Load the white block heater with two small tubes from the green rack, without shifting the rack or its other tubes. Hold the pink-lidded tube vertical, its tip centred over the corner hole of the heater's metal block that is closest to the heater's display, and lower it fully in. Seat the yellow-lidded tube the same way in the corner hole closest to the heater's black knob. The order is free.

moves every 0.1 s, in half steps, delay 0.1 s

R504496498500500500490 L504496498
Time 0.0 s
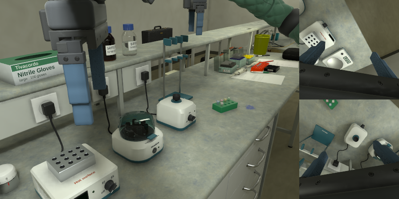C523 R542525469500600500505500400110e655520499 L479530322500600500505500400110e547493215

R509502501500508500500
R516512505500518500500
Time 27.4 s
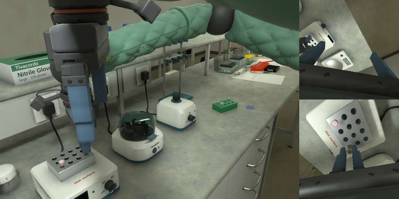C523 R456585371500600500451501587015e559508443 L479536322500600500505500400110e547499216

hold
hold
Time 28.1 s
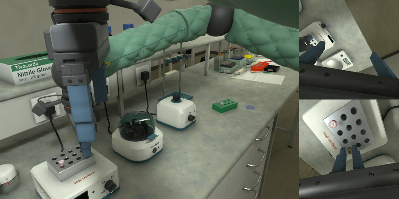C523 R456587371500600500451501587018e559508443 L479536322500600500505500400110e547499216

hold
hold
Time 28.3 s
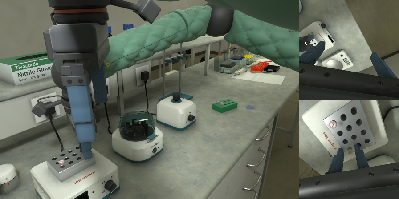C523 R456588371501600500451501587027e559508443 L479536322500600500505500400110e547499216

R503482499
R503458499
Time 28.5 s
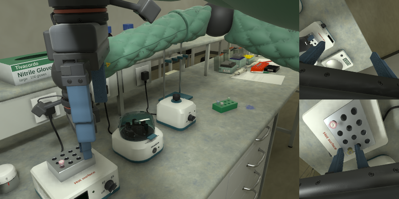C523 R456588371500600500451501587027e559508443 L479536322500600500505500400110e547499216

R507428493500500500540e495488485
R517404485500500500540e497476482
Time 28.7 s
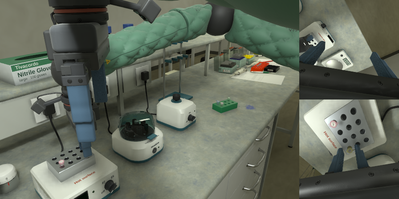C523 R456585371500600500451501587027e559507443 L479536322500600500505500400110e547498216

R529400473502500501540e502470482
R539404461502500501540e503468480
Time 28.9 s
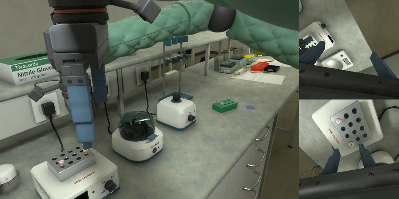C523 R457576370501600499451501587057e561504443 L479536322500600500505500400110e547499216

R544424456500500500535
R537448464
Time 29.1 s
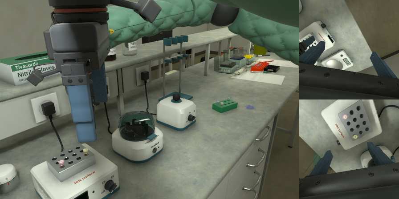C523 R461566366500600500451500587095e563499442 L479536322500600500505500400110e547498216

R523472479
R511486490
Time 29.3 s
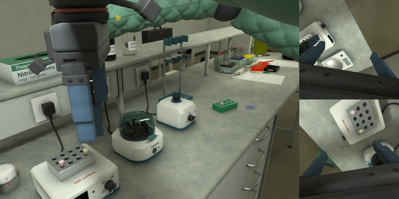C523 R465560362500600500451500587110e564496442 L479536322500600500505500400110e547499216

hold
hold
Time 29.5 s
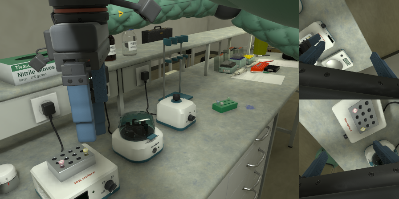C523 R466559361500600500451500587110e565495441 L479536322500600500505500400110e547499216

hold
hold
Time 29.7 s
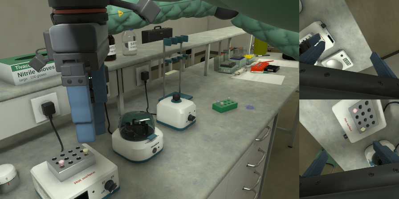C523 R466559361500600500451500587110e565495441 L479536322500600500505500400110e547499216

hold
R503496495
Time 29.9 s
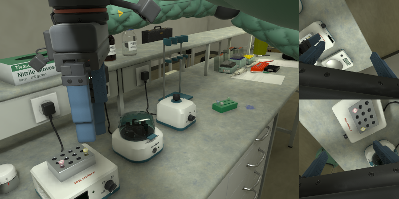C523 R466559361500600500451500587110e565495441 L479536322500600500505500400110e547499216

hold
hold
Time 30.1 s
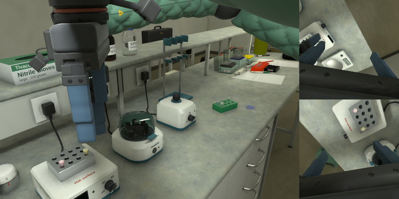C523 R466559361500600500451500587110e565495441 L479536322500600500505500400110e547499216

hold
R504496498
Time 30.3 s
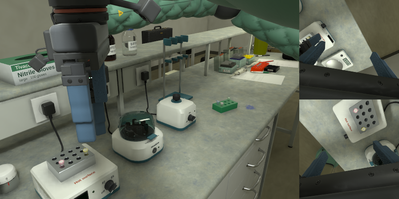C523 R466559361500600500451500587110e565495441 L479536322500600500505500400110e547499216

hold
hold
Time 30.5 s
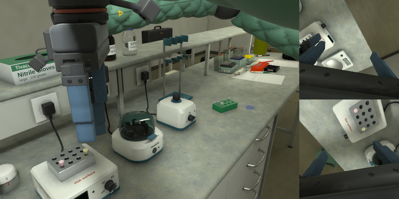C523 R466559361500600500451500587110e565495441 L479536322500600500505500400110e547499216

hold
hold
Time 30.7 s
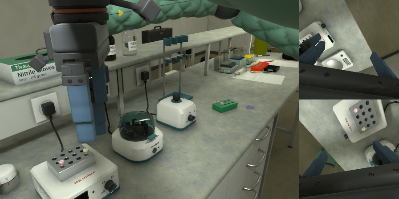C523 R466559361500600500451500587110e565495441 L479536322500600500505500400110e547499216

hold
hold
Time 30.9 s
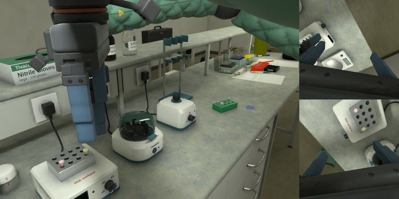C523 R466559361500600500451500587110e565495441 L479536322500600500505500400110e547499216

done
